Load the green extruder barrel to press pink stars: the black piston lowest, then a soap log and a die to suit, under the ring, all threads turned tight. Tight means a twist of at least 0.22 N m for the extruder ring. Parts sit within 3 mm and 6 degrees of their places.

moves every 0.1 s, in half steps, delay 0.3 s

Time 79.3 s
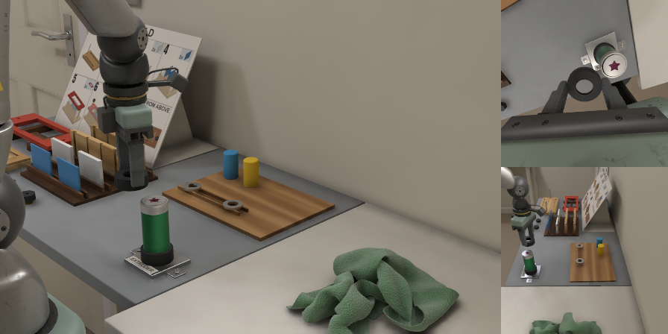C522 R455618535500600500550501414053e423503471

R504506495500498500500
hold
hold
R502504501
R503510500
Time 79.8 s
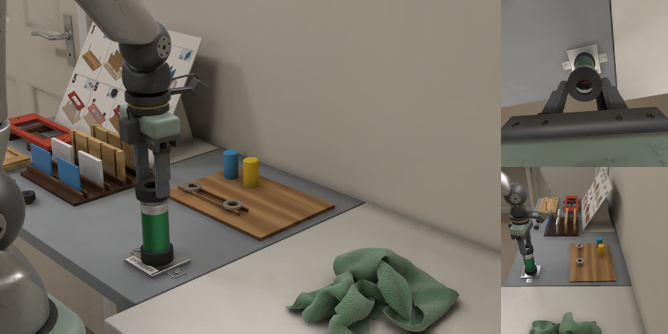C522 R461620529500600500559500419053e424503471

R501514498
R500514500
R500514500
R500510500
R500504500
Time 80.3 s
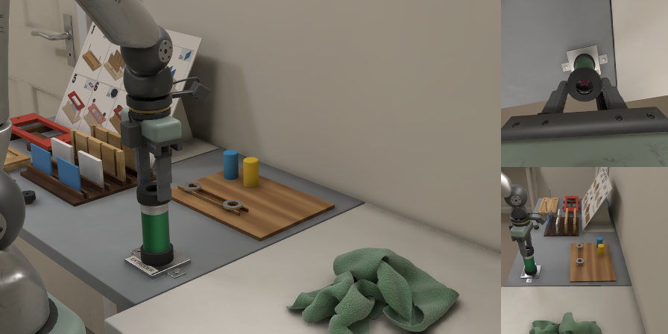C522 R461622529500600500559500419053e426503472

hold
hold
R500502500500542500500
R500504500500586500500
R500502500500602500500
